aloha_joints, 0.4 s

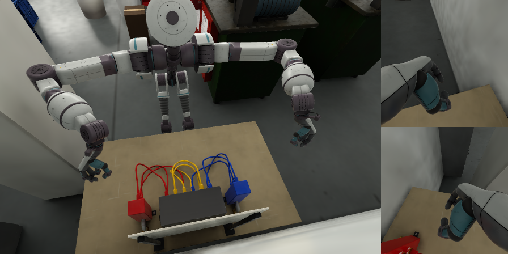R joints 143 72 -110 115 -111 84 -31, 729 -432 210, 49 32 -81, -2 -92 -38, 16, tips 24 33 133, 26 84 135, 8 54 93. L joints 148 80 -113 103 -108 77 -51, 734 573 219, 48 -37 -80, 0 -91 42, 16, tips 24 -33 133, 25 -84 135, 9 -54 93. Torso joints 391. Base. Camera 1073 -98 1069, -54 13 -83, 19 98 3
[2.586, 1.402, -1.979, 1.802, -1.880, 1.352, -0.889, 0.13, 0.024, -0.033, 0.133, 0.025, -0.084, 0.135, 0.009, -0.054, 0.093, 2.503, 1.260, -1.919, 2.003, -1.941, 1.467, -0.537, 0.14, 0.024, 0.033, 0.133, 0.026, 0.084, 0.135, 0.008, 0.054, 0.093, 0.391, 0.000, 0.000, 0.000]

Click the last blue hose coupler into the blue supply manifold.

[2.585, 1.401, -1.980, 1.800, -1.880, 1.351, -0.890, 0.14, 0.024, -0.033, 0.134, 0.025, -0.084, 0.135, 0.009, -0.054, 0.093, 2.482, 1.394, -1.893, 1.929, -1.942, 1.387, -0.722, 0.14, 0.024, 0.033, 0.133, 0.026, 0.084, 0.135, 0.008, 0.054, 0.093, 0.391, 0.000, 0.000, 0.000]
